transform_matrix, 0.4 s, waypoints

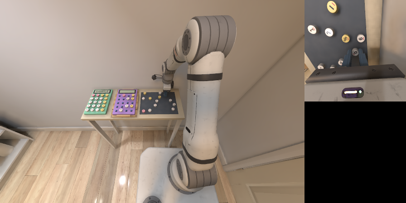R 545 73 27, 1 0 -100, 100 -2 1, 19. Camera 0 153 628, 61 2 -79, 3 -100 0
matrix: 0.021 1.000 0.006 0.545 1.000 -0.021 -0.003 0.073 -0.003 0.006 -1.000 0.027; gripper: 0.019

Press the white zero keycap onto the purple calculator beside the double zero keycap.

matrix: 0.119 0.993 0.007 0.521 0.993 -0.119 0.002 0.122 0.003 0.007 -1.000 0.067; gripper: 0.009
